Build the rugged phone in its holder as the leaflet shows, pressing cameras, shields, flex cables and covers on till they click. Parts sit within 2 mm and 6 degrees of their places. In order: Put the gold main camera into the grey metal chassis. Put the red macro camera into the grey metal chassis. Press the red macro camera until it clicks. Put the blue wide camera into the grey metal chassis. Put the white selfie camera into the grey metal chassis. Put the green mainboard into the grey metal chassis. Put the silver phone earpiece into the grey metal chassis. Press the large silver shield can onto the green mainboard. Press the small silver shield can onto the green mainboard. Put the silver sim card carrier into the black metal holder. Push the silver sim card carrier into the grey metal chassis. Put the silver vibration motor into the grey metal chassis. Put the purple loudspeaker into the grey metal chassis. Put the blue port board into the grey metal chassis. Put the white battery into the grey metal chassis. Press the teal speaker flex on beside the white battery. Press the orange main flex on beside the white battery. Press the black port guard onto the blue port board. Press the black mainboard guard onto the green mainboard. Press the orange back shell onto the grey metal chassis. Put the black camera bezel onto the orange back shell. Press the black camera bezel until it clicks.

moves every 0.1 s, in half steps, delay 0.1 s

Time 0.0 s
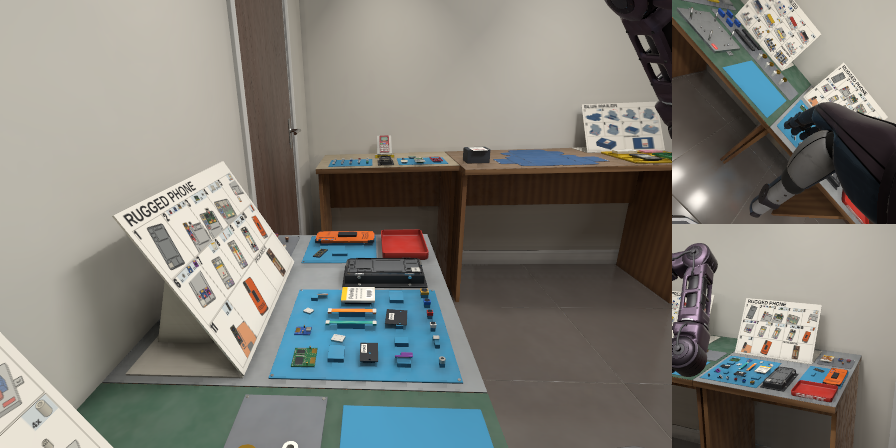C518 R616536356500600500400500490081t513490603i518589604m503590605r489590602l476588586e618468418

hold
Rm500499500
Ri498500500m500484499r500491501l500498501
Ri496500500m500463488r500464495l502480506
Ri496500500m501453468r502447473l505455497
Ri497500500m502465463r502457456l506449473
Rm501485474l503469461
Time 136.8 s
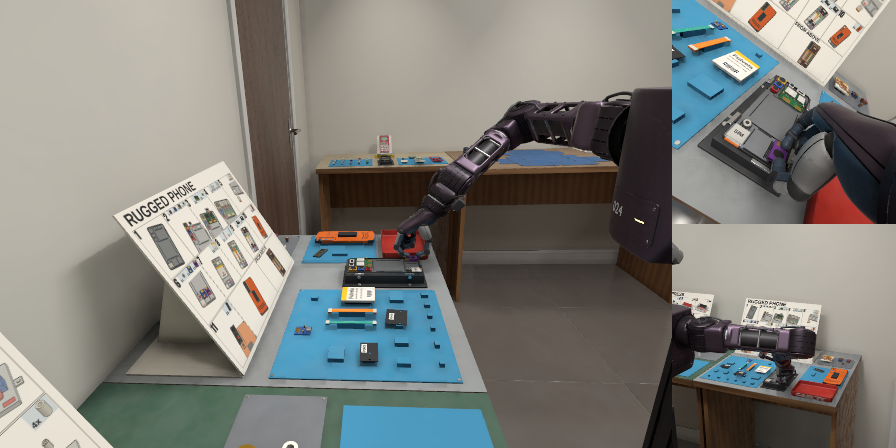C518 R541598459499599483400500508006t515525591i515551593m506537557r492534551l482534546e617527498

hold
R500502498t500502499i500497498
Rt500501499i500499499
Rt500499500i500501500
Rt500497500i500504500
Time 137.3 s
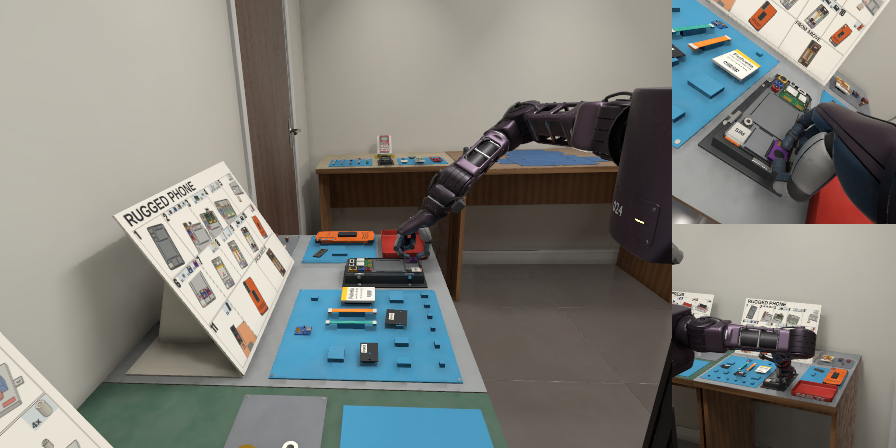C518 R541598459499598483400500508007t515524591i515550592m506537557r492534551l482534546e616527498

Rt500494500i500506500
Rt499498500i499506500m500500503r500500502l500500501
Rm500500504r500500503l500499502
Rm500500504r500500504l500499503
Ri500500499m500500503r500500502
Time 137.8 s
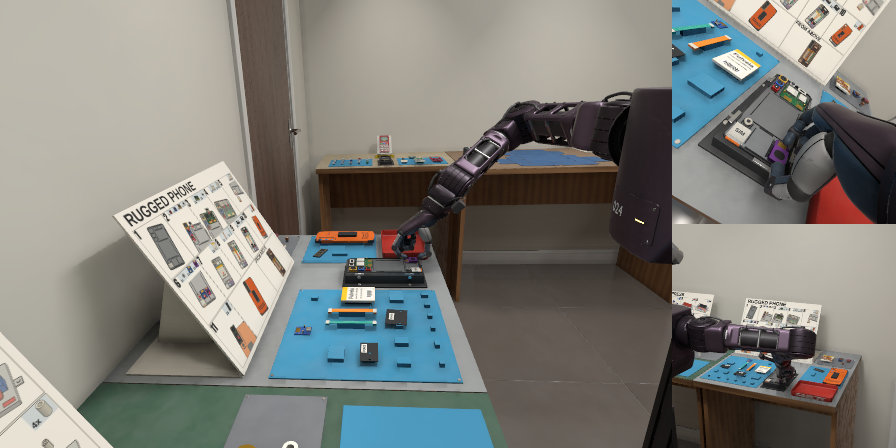C518 R541598459499599483400500508013t514521591i514557592m506537559r492534552l482534547e616527498

Rr500500502
Rl500500501
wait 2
R496488494t500493500i499506500
R489478485502500500500
R471478468i499505500
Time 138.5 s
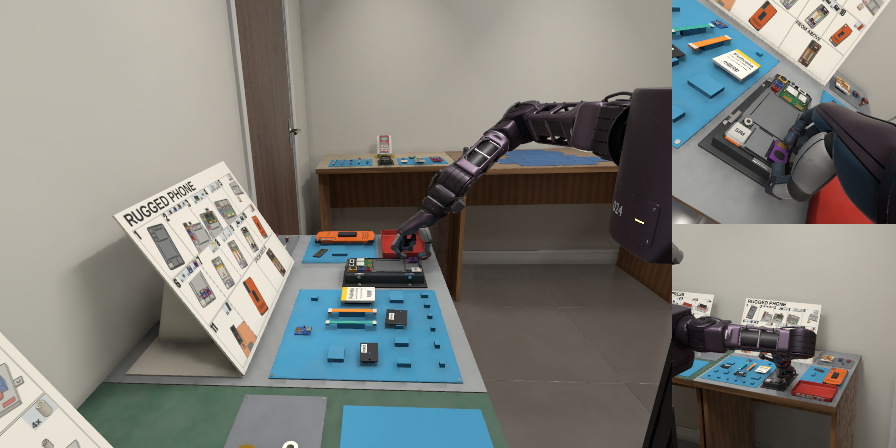C518 R541598459499599483400500508015t514520591i514558591m506537562r492534556l482533549e616527498

R454488454504500498500t500499499
R437494437504500496500e400490478
R426498426506500496500e385488466
R421498418506500498500e380490454
R419498418508500497500e383494442
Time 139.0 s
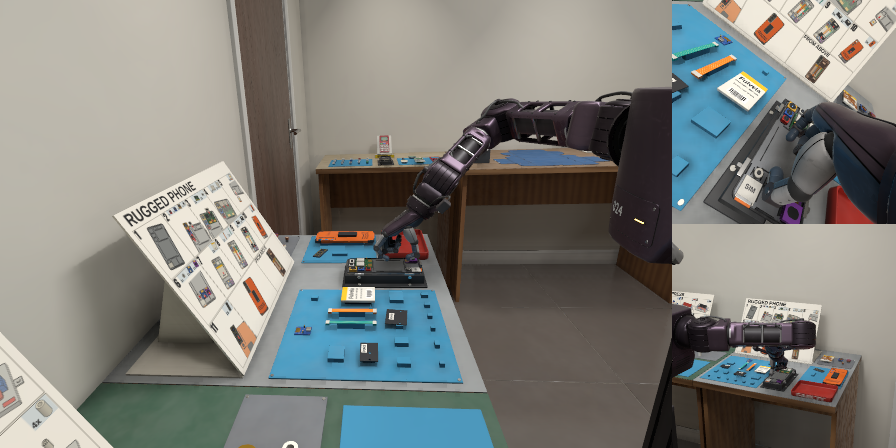C518 R529595448501599486400502508022t514515590i513563591m506537562r492534556l482533550e599525494

R417498417508500495500e384492429
R417498417508500495500
R417498417508500495500
R417498417508500495500
R417498415508500495500
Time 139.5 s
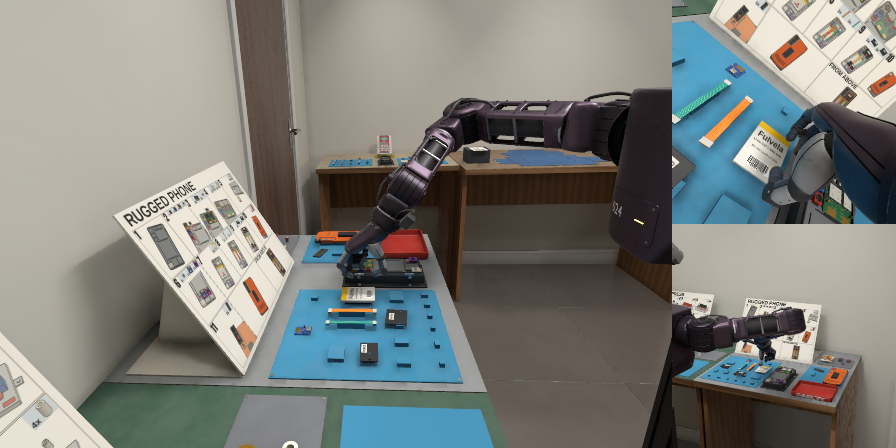C518 R509595429505599491401506508022t514515590i513563591m506537562r492534556l482533550e572523478

R419498414508500497500e427502400
R421500418508500497500e435506395
R426500426508500497500e447508398
R434508435
R447518446504500500500
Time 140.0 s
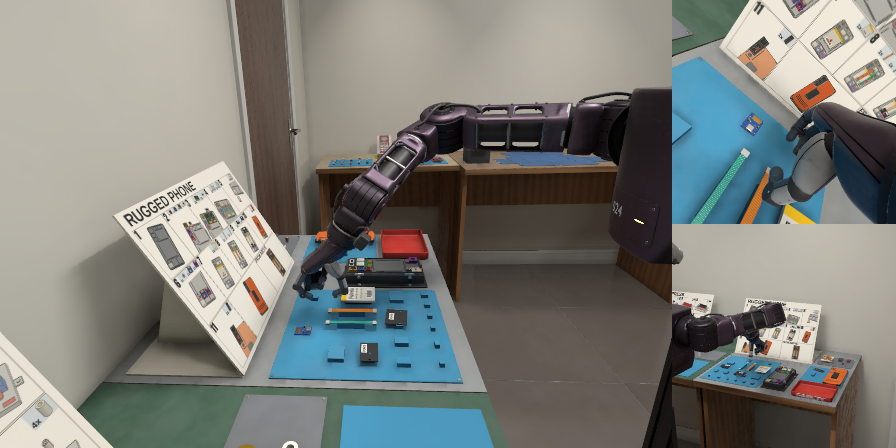C518 R489595410510599497401510509022t514515590i513563591m506537562r492534556l482533550e554524453

R465530465
R482536481
R494528495
hold
hold
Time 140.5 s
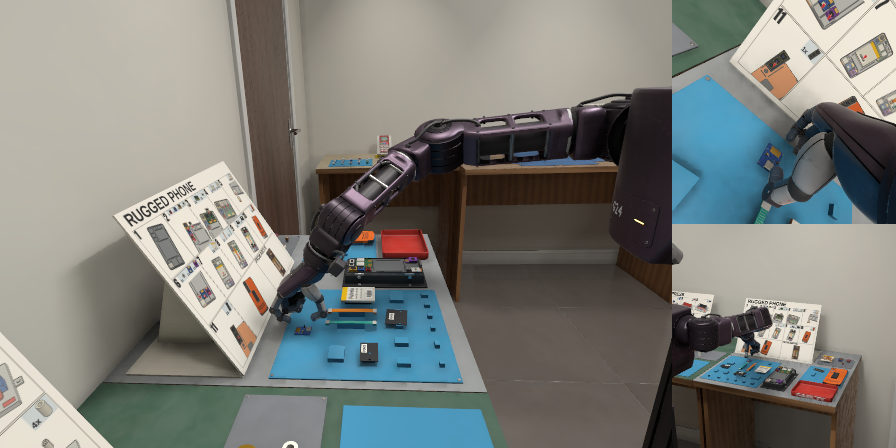C518 R481602402511599499401511509022t514515590i513563591m506537562r492534556l482533550e550531440

hold
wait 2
R502504500
R502508500
R502512498
R502510498
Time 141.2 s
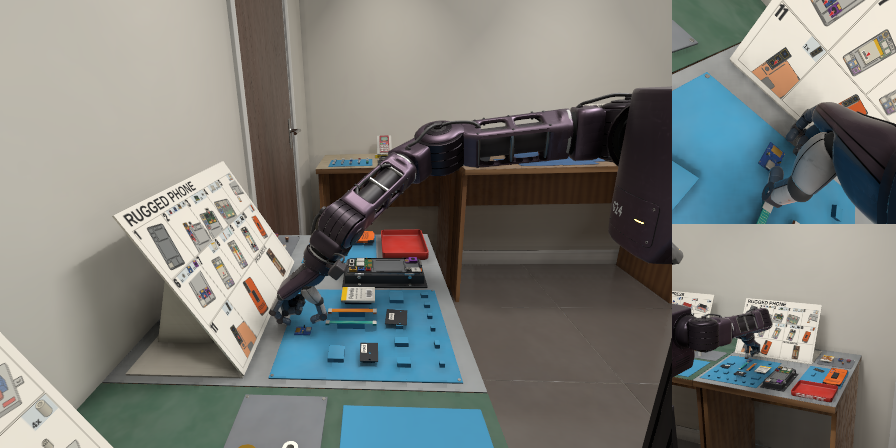C518 R481602402510599499401510509022t514515590i513563591m506537562r492534556l482533550e550532440

R502510498502500498500
R502510498
R502508498
R502506498
R502502500
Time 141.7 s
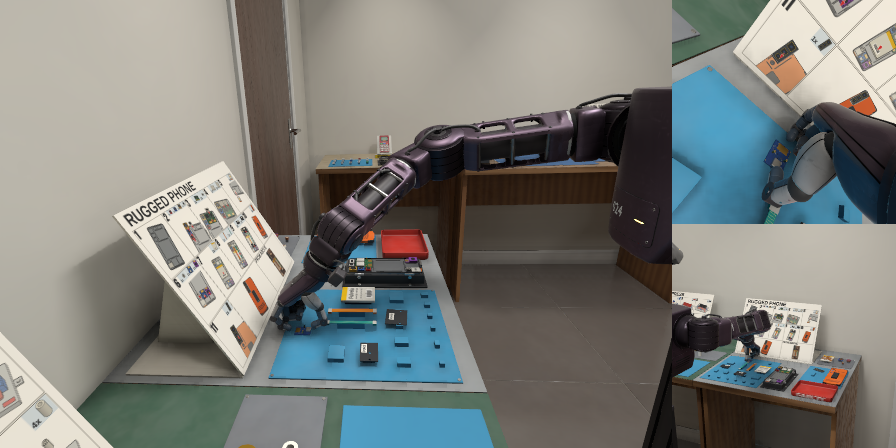C518 R481605402511599500401511509022t514515590i513563591m506537562r492534556l482533550e549534439

hold
hold
Rt500504500i500495500
hold
Rt500504500
Rt500503500i500495500
